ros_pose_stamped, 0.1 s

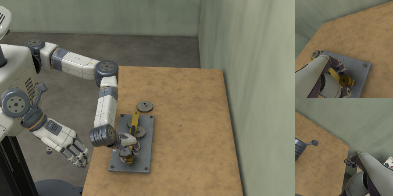R 455 -299 357, 0 0 -100, 100 0 0, 96, tips 15 -12 123, 21 106 124, 4 106 125, -13 107 122, -28 104 102. L 553 -37 67, 0 -1 -100, -46 -89 0, 27, tips 15 -25 124, 24 -67 125, 6 -68 125, -10 -40 66, -21 -40 59. Camera 840 -865 1105, -19 74 -64, 97 23 -1
right_pose: {position: {x: 0.4553, y: -0.2986, z: 0.3573}, orientation: {x: 0.707, y: 0.707, z: 0.000, w: 0.000}}
right_gripper: {position: 0.0960}
right_thumb: {thumb_x: 0.0150, thumb_y: -0.0120, thumb_z: 0.1231}
right_index: {index_x: 0.0211, index_y: 0.1057, index_z: 0.1242}
right_middle: {middle_x: 0.0040, middle_y: 0.1063, middle_z: 0.1253}
right_ring: {ring_x: -0.0125, ring_y: 0.1067, ring_z: 0.1216}
right_little: {little_x: -0.0281, little_y: 0.1044, little_z: 0.1022}
left_pose: {position: {x: 0.5531, y: -0.0369, z: 0.0674}, orientation: {x: 0.971, y: -0.239, z: 0.003, w: 0.003}}
left_gripper: {position: 0.0270}
left_thumb: {thumb_x: 0.0147, thumb_y: -0.0252, thumb_z: 0.1243}
left_index: {index_x: 0.0240, index_y: -0.0670, index_z: 0.1253}
left_middle: {middle_x: 0.0064, middle_y: -0.0676, middle_z: 0.1253}
left_ring: {ring_x: -0.0101, ring_y: -0.0398, ring_z: 0.0659}
left_little: {little_x: -0.0212, little_y: -0.0396, little_z: 0.0590}

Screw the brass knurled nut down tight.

right_pose: {position: {x: 0.4555, y: -0.2983, z: 0.3576}, orientation: {x: 0.707, y: 0.707, z: 0.000, w: 0.000}}
left_pose: {position: {x: 0.5530, y: -0.0366, z: 0.0675}, orientation: {x: 0.978, y: -0.209, z: 0.001, w: 0.001}}
left_gripper: {position: 0.0256}
left_thumb: {thumb_x: 0.0150, thumb_y: -0.0273, thumb_z: 0.1238}
left_index: {index_x: 0.0235, index_y: -0.0660, index_z: 0.1248}
left_middle: {middle_x: 0.0064, middle_y: -0.0661, middle_z: 0.1248}
left_ring: {ring_x: -0.0102, ring_y: -0.0397, ring_z: 0.0658}
left_little: {little_x: -0.0209, little_y: -0.0396, little_z: 0.0591}
